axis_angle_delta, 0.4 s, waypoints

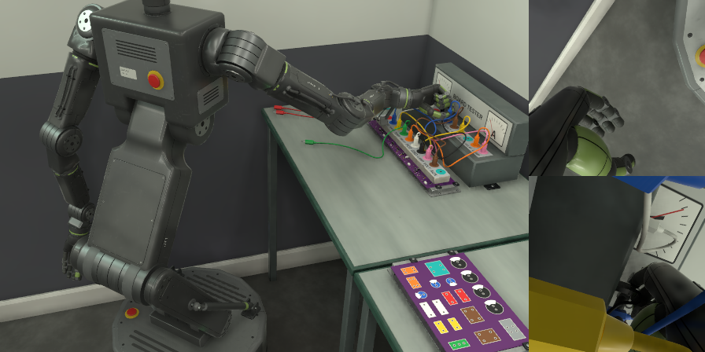R 583 -613 912, -15 -96 -24, 97 -19 17, 0, tips 16 35 106, 19 56 108, 6 45 62, -11 44 55, -22 42 51. L -161 304 439, -69 -32 -65, -40 -58 71, 36, tips 15 -21 124, 21 -72 126, 4 -73 125, -12 -73 122, -27 -75 109. Base. Camera -963 -863 1668, 72 42 -55, 50 -87 -1

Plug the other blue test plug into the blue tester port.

right position: 0.0 0.0 -0.4; rotation: 0.94 -0.34 0.00 4.1; gripper: 0.1; thumb: 0.6 2.5 -1.6; index: 0.5 -2.3 -1.7; middle: 0.0 -0.1 0.1; ring: 0.1 -0.1 0.1; little: 0.0 0.0 0.0
left position: 0.1 0.0 0.0; rotation: -0.82 0.12 -0.56 0.4; gripper: 3.7; thumb: 0.0 0.0 0.0; index: 0.0 0.0 0.0; middle: 0.0 0.0 0.0; ring: 0.0 0.0 0.0; little: 0.0 -0.1 0.0
base: 0.0 0.0 0.0
